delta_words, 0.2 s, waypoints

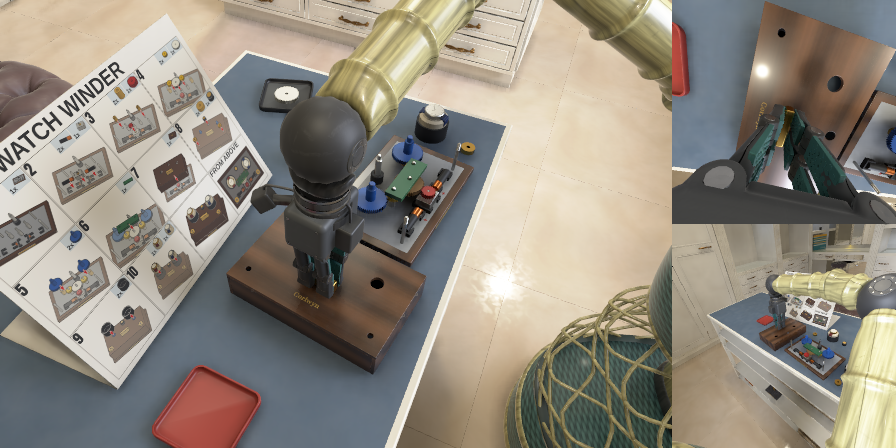R -6 583 411, -1 100 0, 53 1 85, 12. Base. Camera 653, 2 76 65, 100 -3 0

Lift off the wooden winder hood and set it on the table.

R right 1 down 1 away 1 tipaway 0 close 12 B500500500
